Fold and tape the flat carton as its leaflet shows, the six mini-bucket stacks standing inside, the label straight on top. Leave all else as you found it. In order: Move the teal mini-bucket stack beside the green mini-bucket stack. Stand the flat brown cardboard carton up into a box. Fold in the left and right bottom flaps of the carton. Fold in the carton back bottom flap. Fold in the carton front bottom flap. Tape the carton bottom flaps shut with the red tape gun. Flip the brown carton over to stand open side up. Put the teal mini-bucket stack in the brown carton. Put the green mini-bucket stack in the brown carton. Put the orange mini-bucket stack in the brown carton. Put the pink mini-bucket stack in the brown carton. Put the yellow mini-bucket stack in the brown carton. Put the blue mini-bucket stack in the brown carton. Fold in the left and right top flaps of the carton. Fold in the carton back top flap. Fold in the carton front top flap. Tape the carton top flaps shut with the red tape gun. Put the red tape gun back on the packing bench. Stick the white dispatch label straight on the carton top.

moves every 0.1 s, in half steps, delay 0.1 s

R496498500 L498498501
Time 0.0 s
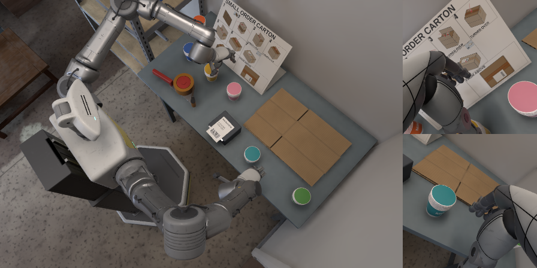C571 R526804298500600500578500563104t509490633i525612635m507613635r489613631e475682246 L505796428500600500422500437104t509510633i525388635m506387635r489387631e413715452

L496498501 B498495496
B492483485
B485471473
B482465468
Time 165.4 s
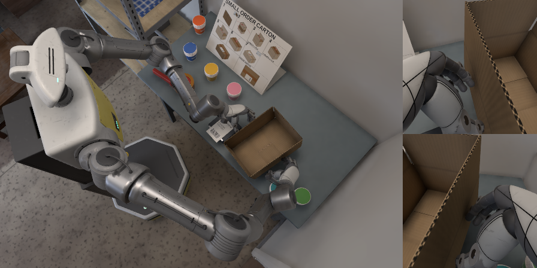C571 R561810312470586540583502556060t512513634i525588635m506589635r489589631e502705245 L529811359530584455419498442059t512487634i526412635m507411635r489410631e433764432

R516532526 L521530511
R510526520 L515524505
R505516513t500498500i504504500m500502500r500503500 L508512503t500502500i503496500m500498500r500498500
R504506500 L497498503
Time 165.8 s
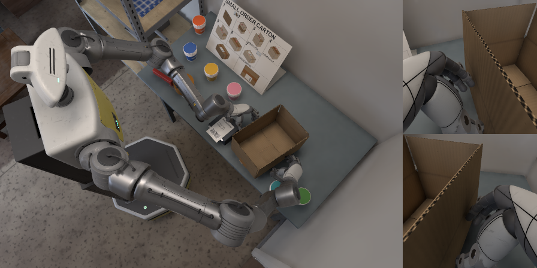C571 R566817316470587540583502556060t512513634i525589635m506589635r489589631e505712253 L534818362530584455419498442059t512487634i525412636m507411635r489410631e433765430

R507496491 L491484510t500502500i502495500
R512484480i502502500 L487468516i501497500
R514466475i498500500 L484452519t500501500i498500500e502478533
R511440479i497499500 L485440521i497501500e505470536
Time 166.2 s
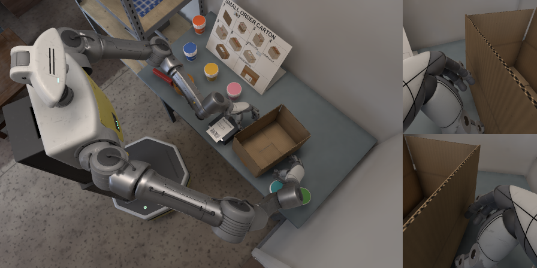C571 R569817314470586540582502557064t512511634i529592635m506591635r488592631e505713255 L533815364530584454418498443064t512489634i528407636m507409635r488409631e432765433

R507422484i497499500e496454484 L486430518e509468535
R505412490i498499500e491454476 L485426517e508468533
R503420490e493458481 L487432516e508470527
R502434493e497466493 L490446513e508474521
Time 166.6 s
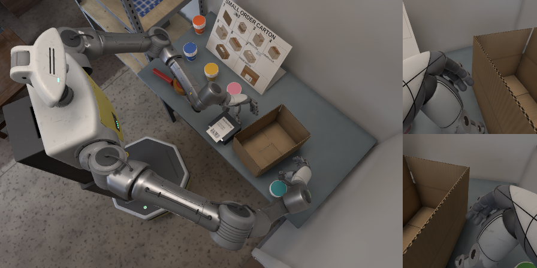C571 R571803310470587540582502557064t512511634i525592635m506591635r488592631e504703250 L531801368530584454418498443065t512489634i525408636m507409635r488409631e433759441

R499458496e499482498 L493466509i500501500e507482512
R499480498 L496484506
hold
hold
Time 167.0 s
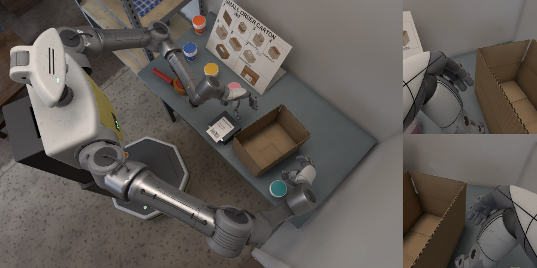C571 R572793309470587540582502557064t512511634i525591635m506591635r488592631e502697247 L529794370530584454418498443064t512489634i525409636m507409635r488409631e433755445

hold
hold
R496498501e505506509 Le500496494
Re507504512 Le497490493
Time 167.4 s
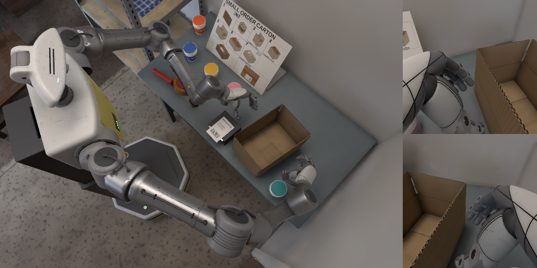C571 R572793309470586540582502557064t512511634i525591635m506591635r488592631e503697247 L529794370530584454418498443064t512489634i525409636m507409635r488409631e433755445

Re508502514 Le496486491
Re508502514 Le494482490
Re508500514 Le494480490
Re506500515 Le494480490
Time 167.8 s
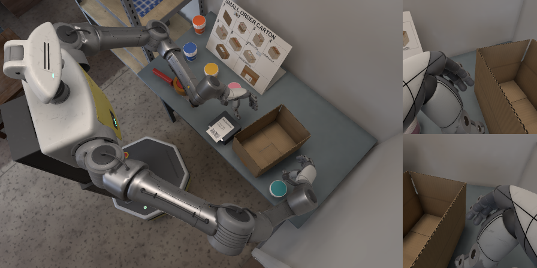C571 R572793309470586540582502557064t512511634i525591635m506591635r488592631e503696248 L529793370529584454418498443064t512489634i525409636m507409635r488409631e432752444

Re506502515 Le496482489
Re505502513 Le496484489
R496496501
Re504504509 Le500494496
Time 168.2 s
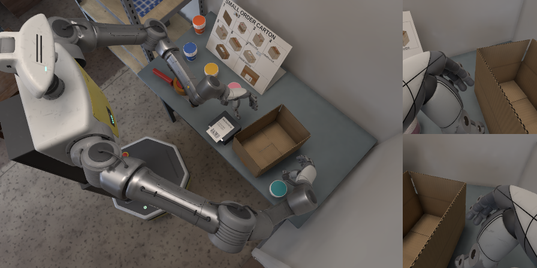C571 R572794309470586540582502557064t512511634i525591635m506591635r488592631e504695250 L529794370529584454418498443064t512489634i525409636m507409635r488409631e430748442

hold
hold
hold
hold
R496496501 L496496501
